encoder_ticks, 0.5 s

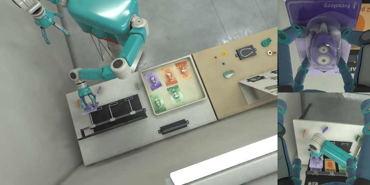R joints 149 41 -84 66 142 -115 -22, 333 -69 497, 0 0 -100, 0 100 0, 126, tips 0 -73 123, 72 0 123, 0 72 123, -72 0 123. L joints 107 28 -96 84 50 -101 72, 622 149 189, 69 58 -43, -69 35 -64, 61, tips 0 37 123, 38 0 123, 0 -37 123, -38 0 123. Torso joints 334. Base. Camera 568 465 1201, -14 -5 -99, -37 93 0
3740,2519,1089,2804,3666,734,1794,126,0,-73,123,72,0,123,0,72,123,-72,0,123,3266,2368,952,2999,2616,900,2862,61,0,37,123,38,0,123,0,-37,123,-38,0,123,334,0,0,2048

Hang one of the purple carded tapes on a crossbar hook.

3740,2519,1089,2803,3666,734,1794,126,0,-73,123,72,0,123,0,72,123,-72,0,123,3228,2330,848,2943,2469,907,2913,46,0,29,121,24,0,120,0,-25,120,-25,0,120,334,0,0,2048
